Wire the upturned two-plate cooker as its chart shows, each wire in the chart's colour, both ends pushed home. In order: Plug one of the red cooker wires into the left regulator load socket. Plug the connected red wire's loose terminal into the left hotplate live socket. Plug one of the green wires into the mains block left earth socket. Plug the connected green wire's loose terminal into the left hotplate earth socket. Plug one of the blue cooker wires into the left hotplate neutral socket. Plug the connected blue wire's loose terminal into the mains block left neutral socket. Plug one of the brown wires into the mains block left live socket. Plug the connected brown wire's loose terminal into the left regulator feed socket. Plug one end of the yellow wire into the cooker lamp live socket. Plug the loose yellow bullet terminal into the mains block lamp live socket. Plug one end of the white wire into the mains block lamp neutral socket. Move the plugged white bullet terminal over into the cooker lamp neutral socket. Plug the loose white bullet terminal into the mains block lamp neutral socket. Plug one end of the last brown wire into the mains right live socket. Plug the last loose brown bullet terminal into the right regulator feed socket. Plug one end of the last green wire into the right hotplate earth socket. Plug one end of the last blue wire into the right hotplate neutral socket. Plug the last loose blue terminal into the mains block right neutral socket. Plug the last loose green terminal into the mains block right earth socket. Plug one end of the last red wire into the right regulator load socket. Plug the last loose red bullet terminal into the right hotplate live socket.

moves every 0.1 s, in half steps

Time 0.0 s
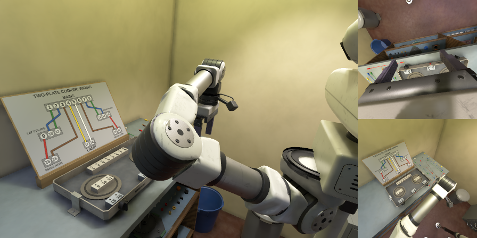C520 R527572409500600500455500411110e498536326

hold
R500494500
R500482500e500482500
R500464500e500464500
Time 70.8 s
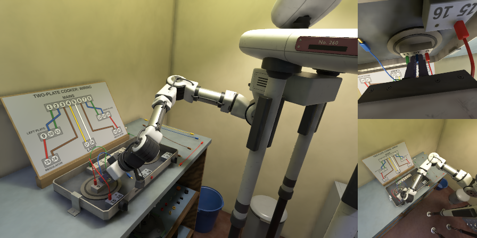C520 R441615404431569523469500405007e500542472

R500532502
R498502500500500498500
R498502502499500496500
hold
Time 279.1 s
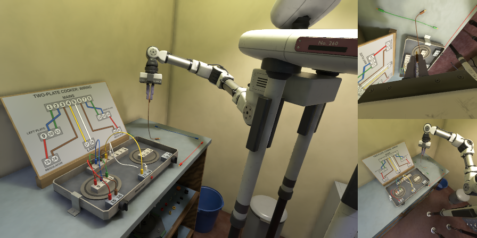C520 R468570505501594466600500504007e555533528

R466564422470500498500e471556500
R466562422472500499500
R464558424475500501500
R464556426477500502500
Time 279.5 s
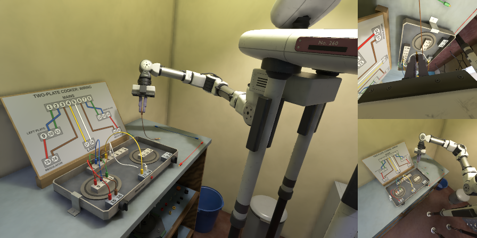C520 R461582489502586450600500504007e549545527

R463552430480500500500
R462550431482500498500e462546484
R461548431484500501500e461536482
R459546431485500501500
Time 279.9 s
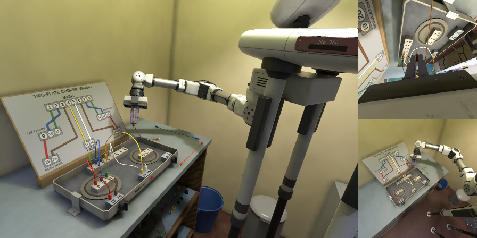C520 R453592475503579439600500505007e541554524

R457544430487500502500
R454540432488500500500
R456544432488500500500e458530467
R458542435490500500500e460528466
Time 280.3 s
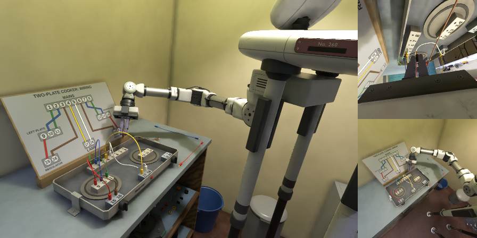C520 R444600462503574432600500505007e532562518

R464540444492502500500e469524471
R472540454494502501500e474530475
R481538470
R488536479
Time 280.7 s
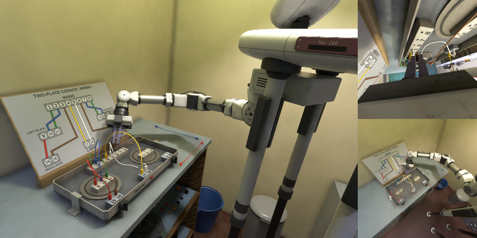C520 R439608453502571430600501504007e526567512

R494526491
hold
hold
hold
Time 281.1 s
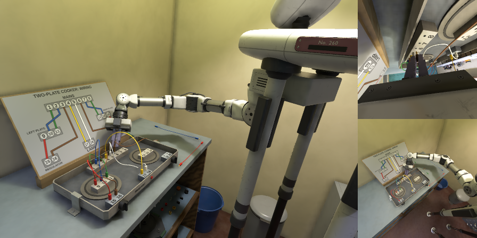C520 R439610452502571430600501504007e526569511

hold
hold
hold
R502498502
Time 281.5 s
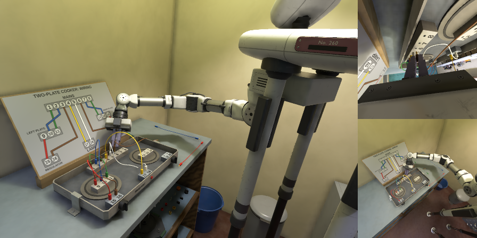C520 R439610452502571430600501504007e526569511

hold
hold
hold
hold
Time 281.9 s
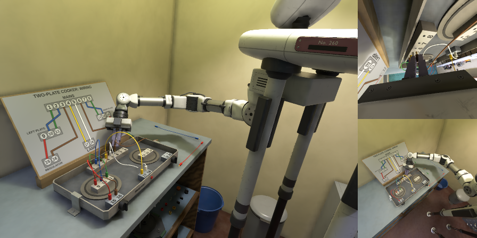C520 R439610453502571430600501504007e526569512

hold
hold
hold
hold
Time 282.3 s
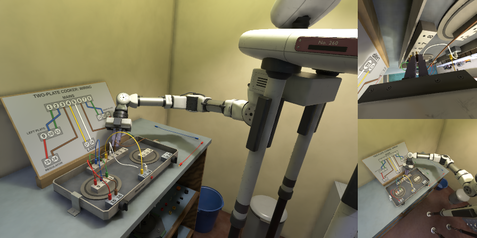C520 R439610453502571430600501504007e526569512

hold
hold
hold
hold
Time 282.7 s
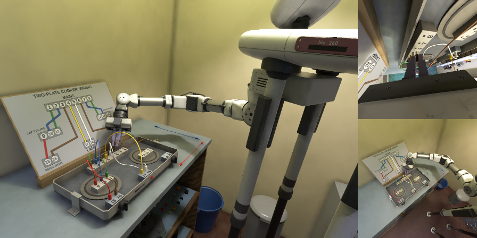C520 R439610453502571430600501504007e526569512

hold
hold
hold
hold
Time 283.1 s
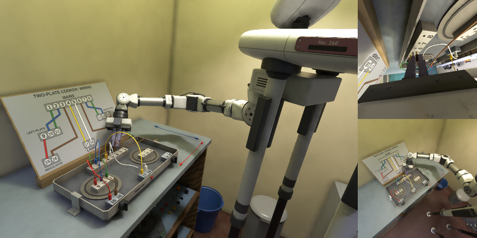C520 R439610453502571430600501504007e526569512

hold
hold
hold
hold
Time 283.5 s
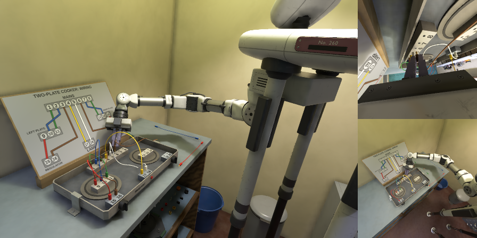C520 R439610453502571430600501504007e526569512

hold
hold
hold
hold
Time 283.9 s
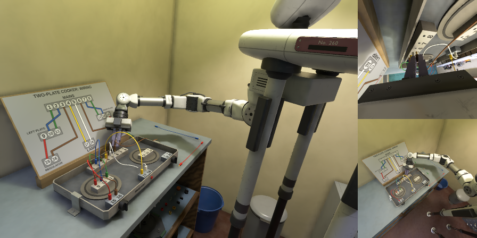C520 R439610453502571430600501504007e526569512

hold
hold
hold
hold
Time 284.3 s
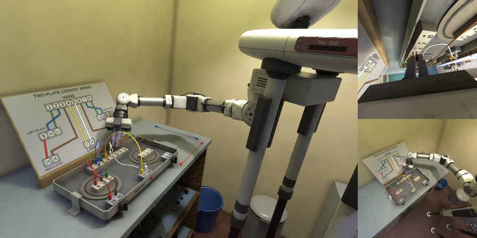C520 R439610453502571430600501504007e526569512

hold
hold
hold
hold
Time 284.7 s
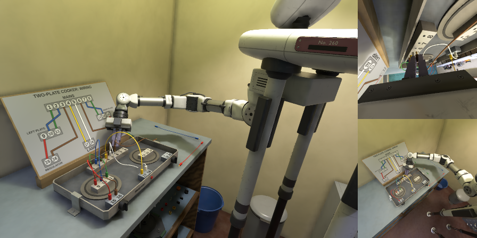C520 R439610453502571430600501504007e526569512

hold
hold
hold
hold
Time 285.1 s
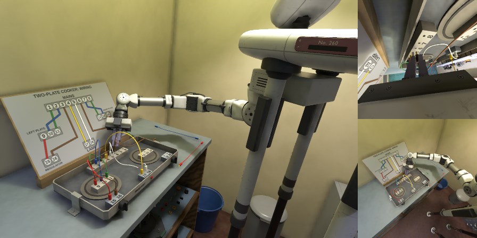C520 R439610453502571430600501504007e526569512

hold
hold
hold
hold
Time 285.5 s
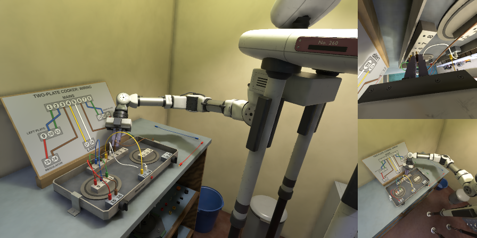C520 R439610453502571430600501504007e526569512

hold
hold
R498504498
R498506498
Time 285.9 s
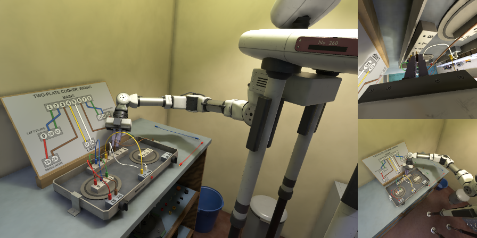C520 R439610453502571430600501504007e526569511

R500510498500498500500
R500510500
R500510500
R500510500
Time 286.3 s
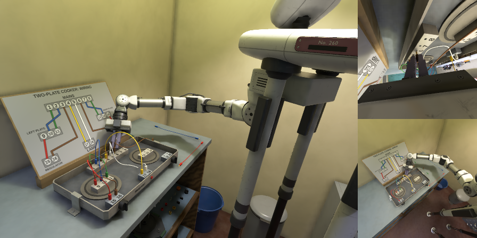C520 R439612452503571430600501505007e525570511

R500512500
R500514500
R500516500
R500520500
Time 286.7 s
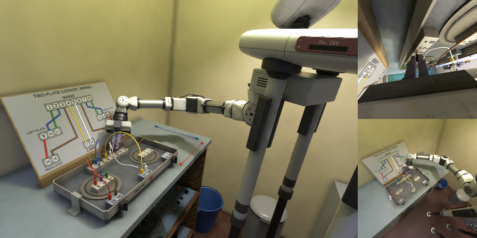C520 R439613453503571429600501505007e525571511

R500522500
R500526500
R500530500e496506497
R500532498e498506498
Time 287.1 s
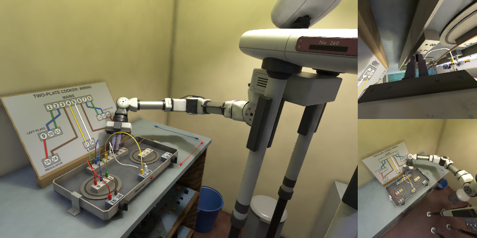C520 R439615453502570429600502505007e526572511

R500530500e498504498
R500536500e498508498
R498504500502500498500
hold
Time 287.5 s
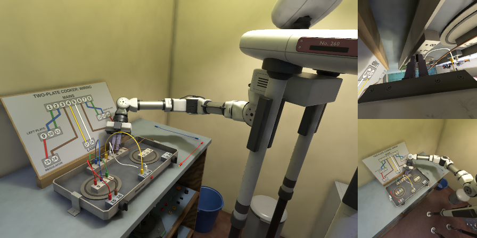C520 R439615453503570428600501505007e526572510

hold
hold
hold
hold
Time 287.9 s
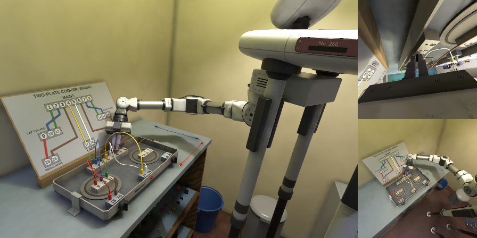C520 R439615453503570429600501505007e525572511

R500500500502500498500
R500498500
hold
hold
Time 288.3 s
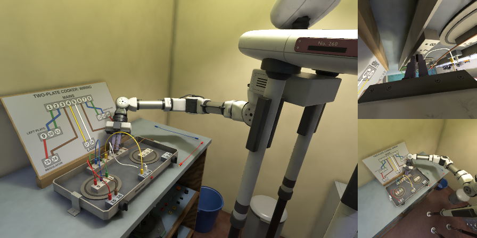C520 R439615453503571430600500505007e525572511

hold
hold
hold
hold
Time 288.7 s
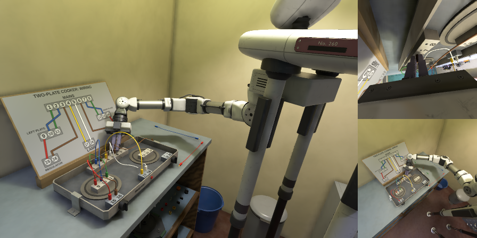C520 R439615453503571430600500505007e525571510

hold
hold
hold
hold
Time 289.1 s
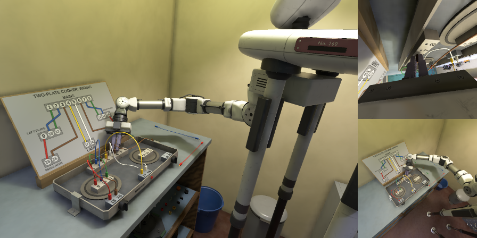C520 R439615453503571430600500505007e525571510

hold
hold
hold
hold
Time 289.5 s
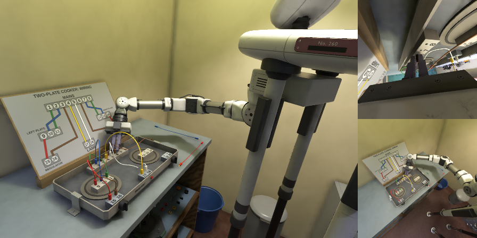C520 R439615453503571430600500505007e525571510

hold
hold
hold
hold
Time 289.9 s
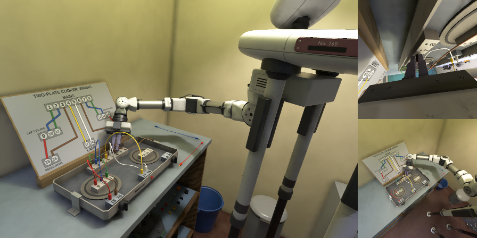C520 R439615453503571430600500505007e525571510

hold
hold
hold
hold
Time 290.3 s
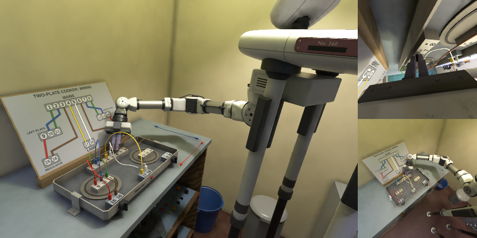C520 R439615453503571430600500505007e525571510

hold
hold
hold
hold
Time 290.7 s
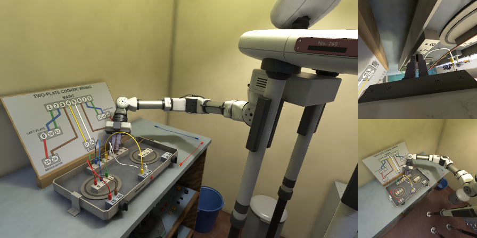C520 R439615453503571430600500505007e525571510

R500498500500500502510
R500498500500500502509
hold
hold
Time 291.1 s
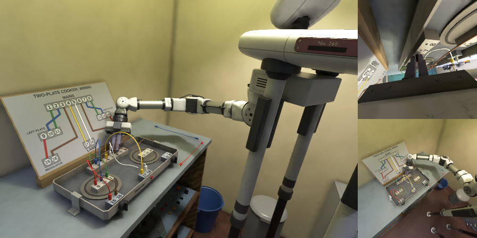C520 R439615453503571430600501505007e525571511

hold
hold
R501492506500502498500
R501474516503502496500
R505462527509504496500
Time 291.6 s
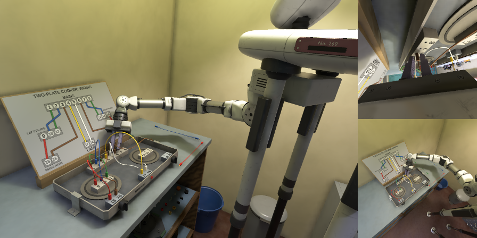C520 R439612454503571430600500504016e526570511

R511462537516506493500
R522470545525510487504
R535478552536514481500e520428522
R545484560547520479506e522418525
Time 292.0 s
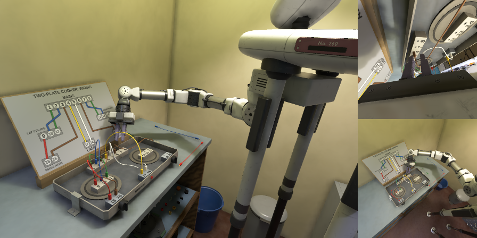C520 R443606462505582442600492497016e528560515

R554488566553522480500e524412521
R556490568555524480507e526416515
R556490568556526483500e525416509
R556486568556528484500e526420505
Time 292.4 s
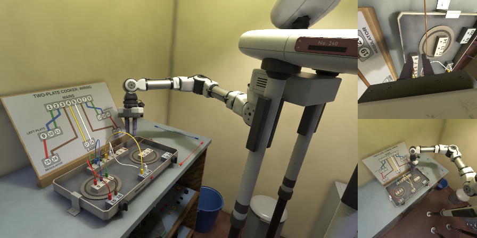C520 R453604476509596475596484476023e533543518

R558488568558528487500e523420498
R554488566555528490500e520426494
R550488559552526494500e516432489
R541488551544522496500e514454492
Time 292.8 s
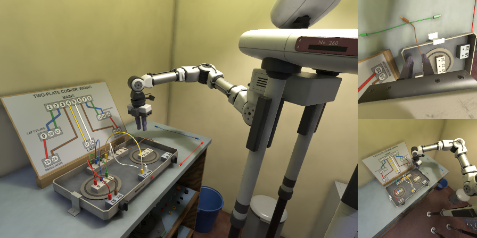C520 R463602487514599506589490455023e537529518

R531490539533516498500e510482500
R520496524520510500500e505504505
R508500510510504500500e501510504
R502500502
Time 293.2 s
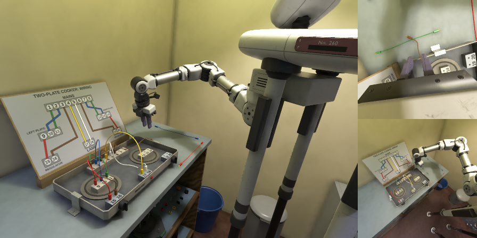C520 R469600494516595525584501445023e539527518

hold
hold
R503506505502486502500
R508512510503472505500
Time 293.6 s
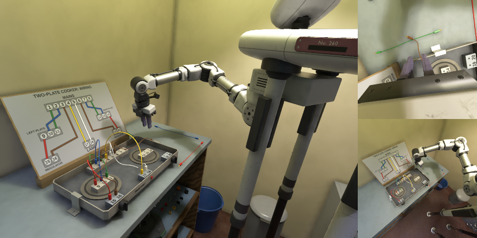C520 R469601495515595526585501448023e539527518

R511520514507456505500
R515524517511446506500e535492517
R517528520517438507500e539492518
R518528524521434506500e546514527
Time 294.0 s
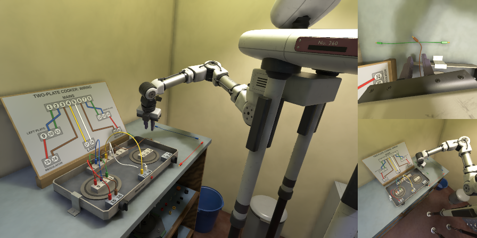C520 R472605498500593536598508480023e546526522

R518530524526432503500e543524529
R518530524528432501503e539508520
R518530524531436500500e531488508
R516528522533442498500
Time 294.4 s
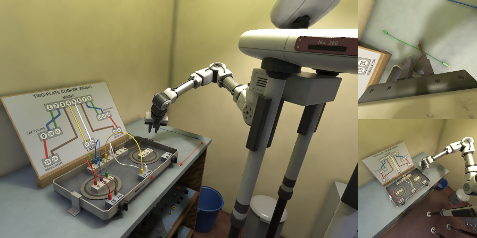C520 R475611503479585548596508528023e554528526

R513532519529452496500
R509536518525464497500
R501540516515478499500
R498542512508488500500
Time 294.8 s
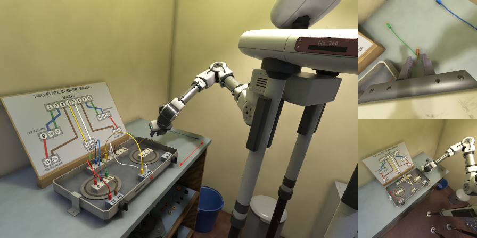C520 R477618506467577554585499553026e555529526

R496528509
hold
hold
hold
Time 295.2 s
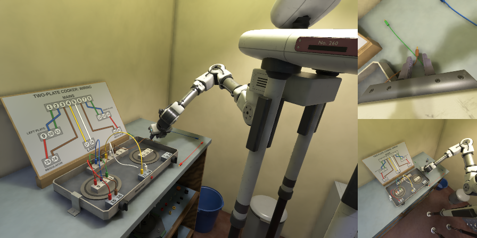C520 R476622508466576555584498555026e554531527

R497508506
R491520513
R488528518
R486528520
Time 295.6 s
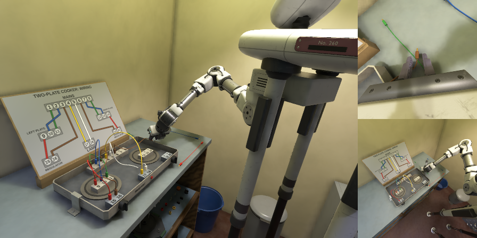C520 R475625510466576555584498554026e554533527

R491524517
R491516513
hold
hold
R500502502
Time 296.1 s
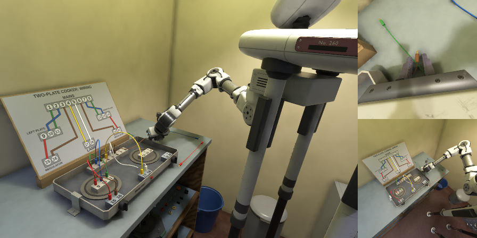C520 R473628512466576555584499555026e553536528

R500502502498500500474
hold
hold
hold
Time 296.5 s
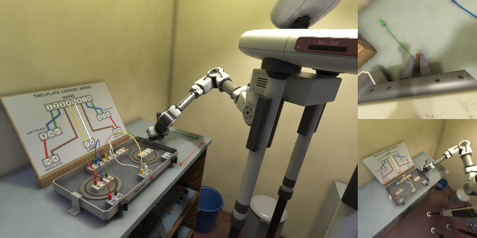C520 R473628512466577554584499555011e553536528

hold
hold
hold
hold
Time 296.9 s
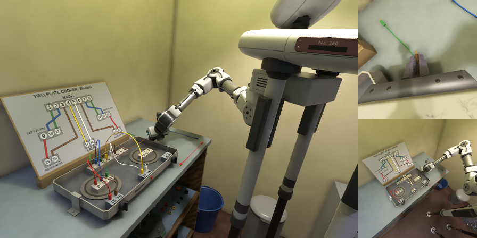C520 R473628512466577554584499555010e553536528

R500492500
R500480500e503478496
R500472500
R500472500
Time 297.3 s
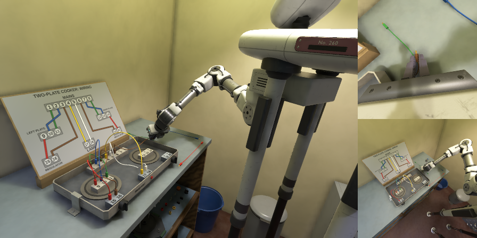C520 R473625512466577554584499555010e554533527

R500484500
hold
hold
hold
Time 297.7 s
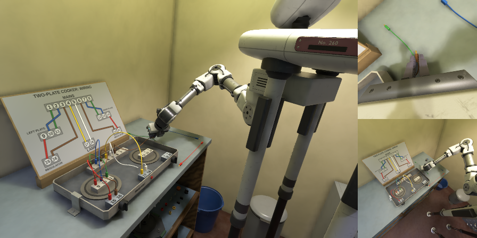C520 R473623512466577554584499555010e554531527

hold
R500510500
R500520500
R500526500
R500526500502500500510
